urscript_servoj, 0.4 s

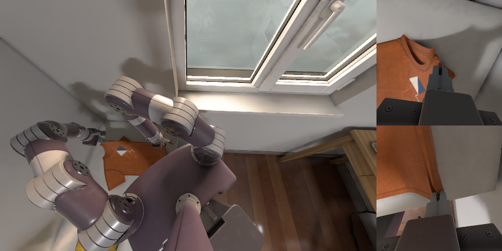R joints -33 43 24 120 35 -11 -51, 304 -60 114, 8 -8 -99, 76 -64 11, 4. L joints 8 60 19 67 10 30 34, 555 240 112, 8 -7 -99, 76 -64 11, 4. Torso joints 841. Base. Camera -6 -37 896, 35 -27 -90, -61 -79 0
servoj([-0.5789, 0.7515, 0.4240, 2.1012, 0.6066, -0.1967, -0.8963]) # right
rq_move(244) # right
servoj([0.1399, 1.0450, 0.3292, 1.1765, 0.1697, 0.5255, 0.5852]) # left
rq_move(244) # left
set_torso([0.841])
set_base([0.000, 0.000, 0.0000])

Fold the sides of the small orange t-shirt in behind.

servoj([-0.5843, 0.7490, 0.4025, 2.1252, 0.6367, -0.2027, -0.9206]) # right
rq_move(255) # right
servoj([0.1397, 1.0355, 0.3285, 1.1821, 0.1684, 0.5296, 0.5870]) # left
rq_move(241) # left
set_base([0.000, 0.000, -0.0003])
